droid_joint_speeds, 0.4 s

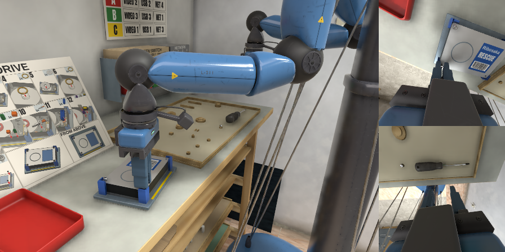R joints 3 -35 137 0 -102 -1, 218 -223 151, 0 0 -100, -4 -100 0, 40. L joints 34 -5 99 0 -94 -25, 347 396 60, 0 0 -100, 16 -99 0, 8. Torso joints 845. Base. Camera 101 806 360, 31 -88 -36, -94 -34 2

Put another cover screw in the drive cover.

[0.00, 0.00, 0.00, 0.00, 0.00, 0.00, 0.57, 0.00, 0.00, -0.02, 0.00, 0.02, 0.00, 1.00, 0.000, 0.000, 0.000, 0.000]
